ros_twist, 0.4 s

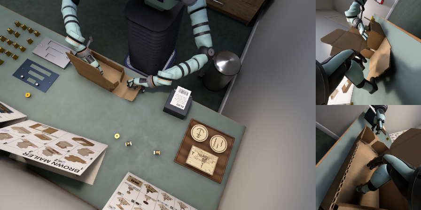R 591 -59 14, 1 1 -100, 34 94 1, 63, tips 12 1 104, 18 77 105, 3 76 105. L 598 186 30, 39 -22 -90, -23 92 -32, 32, tips 11 -8 91, 13 -69 92, 5 -37 62. Base. Camera 977 441 1022, -34 -9 -93, -46 88 8

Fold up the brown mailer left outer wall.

right_twist: {linear: {x: 0.000, y: -0.001, z: -0.003}, angular: {x: 0.00, y: 0.00, z: 0.00}}
right_gripper: {position: 0.048}
right_thumb: {thumb_x: 0.000, thumb_y: 0.000, thumb_z: 0.000}
right_index: {index_x: 0.000, index_y: 0.000, index_z: 0.000}
right_middle: {middle_x: 0.000, middle_y: 0.000, middle_z: 0.000}
left_twist: {linear: {x: -0.006, y: -0.041, z: 0.063}, angular: {x: -0.42, y: 0.21, z: -0.15}}
left_gripper: {position: 0.027}
left_thumb: {thumb_x: 0.005, thumb_y: 0.000, thumb_z: 0.000}
left_index: {index_x: 0.000, index_y: 0.000, index_z: 0.000}
left_middle: {middle_x: 0.000, middle_y: 0.000, middle_z: 0.000}
cmd_vel: {linear: {x: 0.000, y: 0.000}, angular: {z: 0.000}}
